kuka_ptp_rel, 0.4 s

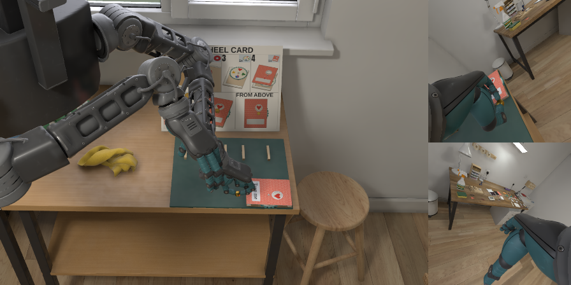R joints 99 8 -79 92 62 -97 80, 522 91 433, 0 0 -100, 100 0 0, 96, tips 15 -12 123, 21 106 124, 4 106 125, -13 107 122. L joints -1 55 -32 119 4 -83 92, 421 352 40, 2 2 -100, -70 -71 -3, 3, tips 17 -33 107, 19 -58 108, 6 -44 63, -10 -42 57. Torso joints 463. Base. Camera 1070 -441 1249, -50 52 -70, 70 71 3

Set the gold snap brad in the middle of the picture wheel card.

R: PTP_REL {A1 0.00, A2 0.12, A3 0.00, A4 0.11, A5 0.01, A6 -0.03, A7 -0.04}
L: PTP_REL {A1 -7.19, A2 12.41, A3 8.37, A4 -5.47, A5 9.33, A6 15.22, A7 -1.12}
L: GRIP(0.0)
